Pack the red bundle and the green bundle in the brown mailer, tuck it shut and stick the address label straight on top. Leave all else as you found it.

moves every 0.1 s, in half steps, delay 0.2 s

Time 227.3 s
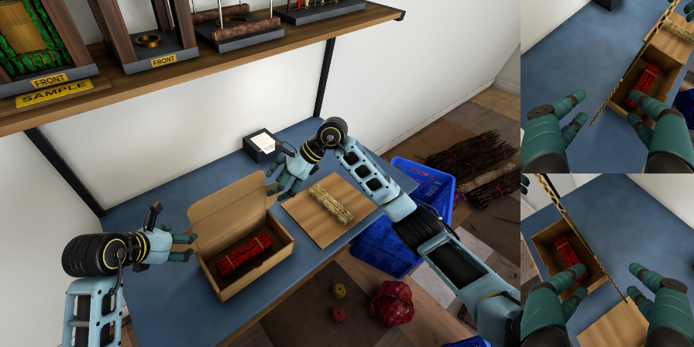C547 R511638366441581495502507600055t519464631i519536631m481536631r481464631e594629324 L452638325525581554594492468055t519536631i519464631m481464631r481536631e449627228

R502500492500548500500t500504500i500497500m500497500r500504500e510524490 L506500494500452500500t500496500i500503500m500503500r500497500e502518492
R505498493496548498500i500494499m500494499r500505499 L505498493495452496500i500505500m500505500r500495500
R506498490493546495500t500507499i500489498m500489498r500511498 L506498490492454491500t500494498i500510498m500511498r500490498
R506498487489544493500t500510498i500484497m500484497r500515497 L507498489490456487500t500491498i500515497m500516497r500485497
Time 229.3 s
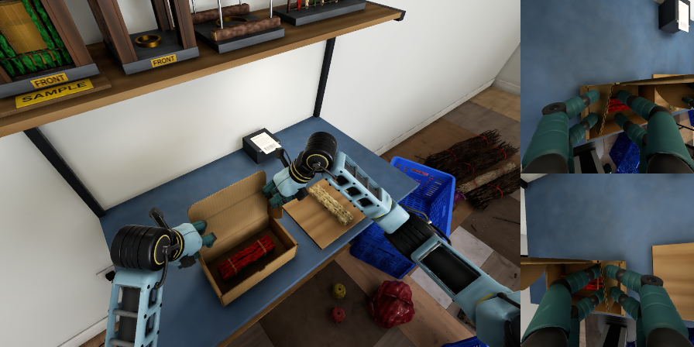C547 R510639356460591511580529552000t519489629i519504626m481510630r481494628e590632323 L464638323518586547577458548023t519520631i519481631m481478631r481519631e454632232

Ri500496499r500510495
R497502495497498499500
Lm500502500
Lm500503499
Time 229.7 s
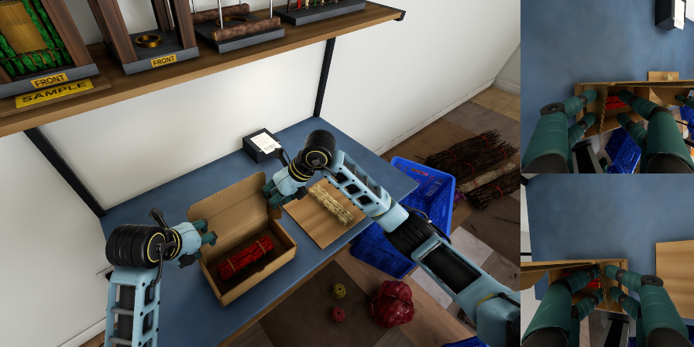C547 R510639356460591507580531551000t519489629i519503625m481510630r481494628e589631323 L465638324523586546575454547027t519522631i519478631m481476632r481522631e456632233

R499498498500500500500
Lm500503499
Rr500510494
Lm500503500
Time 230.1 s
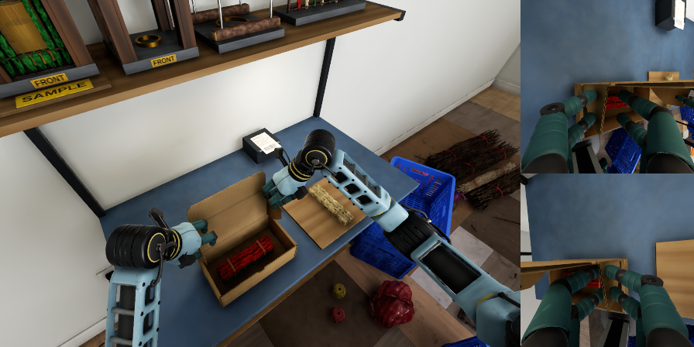C547 R510639356460591507580531551000t519489629i519504626m481510630r481494628e589631323 L464638324523586547575454547027t519522631i519478631m481476631r481522631e456633233

R500500496 Lm500503500
Rr500510494 Lm500504500
R499502494497498499500i500496499 L502498499499500498500
R497504495496496500500 L504498502500502496500
R496506493
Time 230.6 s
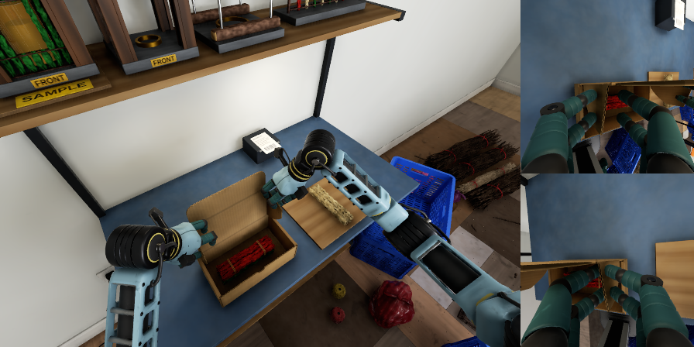C547 R510639356460591507580531551000t519489629i519504626m481510630r481494628e589631323 L464638324523586546575454547027t519522631i519478631m481478631r481522631e456633233

R497504495496496500500r500511494 L504498502
Lm500504499
Rt500504499i500497500
hold
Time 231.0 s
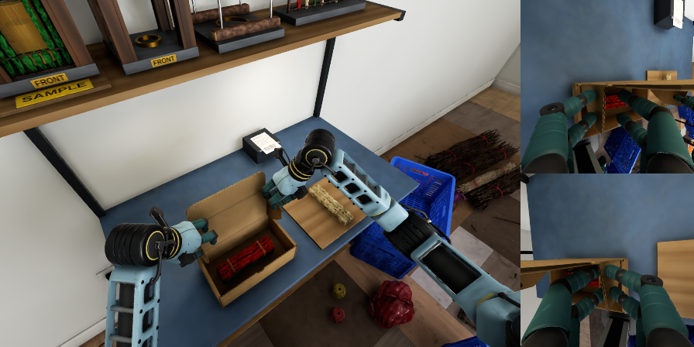C547 R510639356459591505579533552000t519489629i519504626m481510630r481494628e589631323 L465638324525585546575453547028t519522631i519477631m481477632r481522631e456632234

hold
R498506488506500503500 L503502489506500503500
R502508480514500508500i500496499r500511493 L505506481514500508500
R506514471522500515500t500503499 L509510472523500517500
R514518464530498520500 L515514466531500522500m500503499
